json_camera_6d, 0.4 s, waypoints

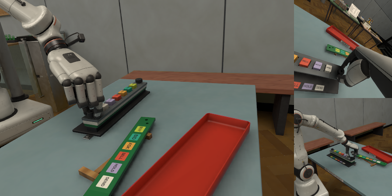R -171 38 646, 9 92 37, 76 18 -63, 14, tips 21 42 177, 22 92 178, 9 62 106, -14 57 94, -30 55 85. Base. Camera 1182, -9 -92 -37
{"arm": {"position": [-0.171, 0.038, 0.646], "rotation": [0.647, -0.335, 0.685, 0.757, 0.181, -0.627], "gripper": 0.014, "thumb": [0.021, 0.042, 0.177], "index": [0.022, 0.092, 0.178], "middle": [0.009, 0.062, 0.106], "ring": [-0.014, 0.057, 0.094], "little": [-0.030, 0.055, 0.085]}, "base": [0.000, 0.000, 0.000]}

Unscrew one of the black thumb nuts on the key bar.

{"arm": {"position": [-0.171, 0.038, 0.646], "rotation": [0.647, -0.335, 0.685, 0.758, 0.180, -0.627], "gripper": 0.000, "thumb": [0.023, 0.059, 0.173], "index": [0.024, 0.077, 0.175], "middle": [0.009, 0.062, 0.102], "ring": [-0.014, 0.057, 0.090], "little": [-0.029, 0.056, 0.082]}, "base": [0.000, 0.000, 0.000]}
